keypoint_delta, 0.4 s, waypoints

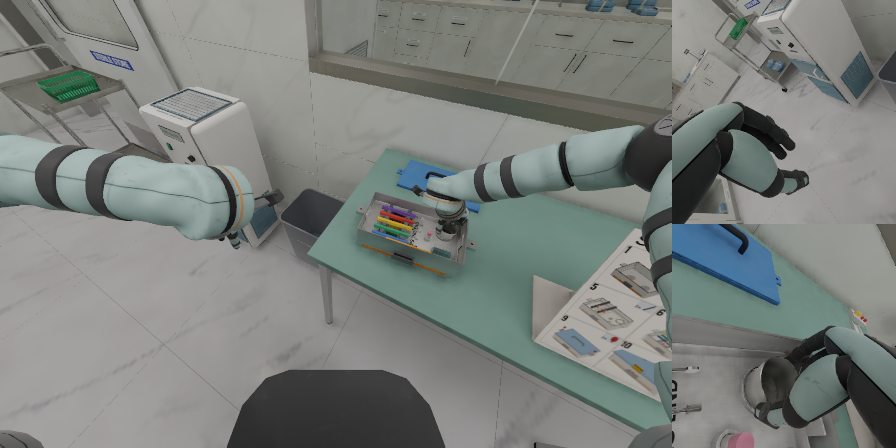R 320 513 392, 2 100 -3, 93 -1 36, 28, tips 13 13 104, 13 71 105, 6 37 58. L -204 354 246, 0 100 0, 76 0 -65, 24, tips 12 -21 105, 18 -57 105, 4 -57 105. Base. Head 0 44. Camera 581, 0 78 62, 100 0 0

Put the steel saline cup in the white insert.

R499501500490500496512500504t500491500i500505500m500500501 L500500500496500503503500497t500500500i500500500m500500500 B500500500
